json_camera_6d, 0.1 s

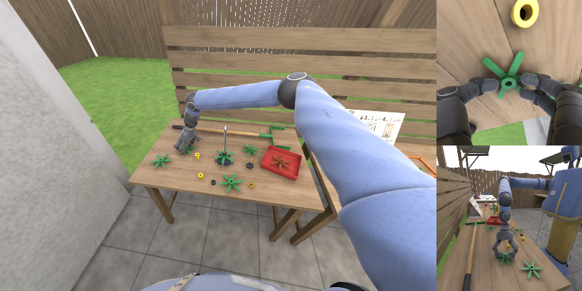R -213 15 953, -28 64 72, -55 50 -67, 38, tips 0 -31 159, 15 30 160, -15 30 160. Base. Head 1 43. Camera 683, 0 -73 -69
{"arm": {"position": [-0.213, 0.015, 0.953], "rotation": [0.784, 0.585, -0.207, -0.551, 0.503, -0.666], "gripper": 0.038, "thumb": [0.000, -0.031, 0.159], "index": [0.015, 0.030, 0.160], "middle": [-0.015, 0.030, 0.160]}, "base": [0.000, 0.000, 0.000], "head": [0.022, 0.750]}

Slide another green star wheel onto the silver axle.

{"arm": {"position": [-0.214, 0.017, 0.955], "rotation": [0.784, 0.586, -0.202, -0.551, 0.508, -0.663], "gripper": 0.028, "thumb": [0.000, -0.025, 0.159], "index": [0.015, 0.025, 0.160], "middle": [-0.015, 0.025, 0.160]}, "base": [0.000, 0.000, 0.000], "head": [0.020, 0.751]}
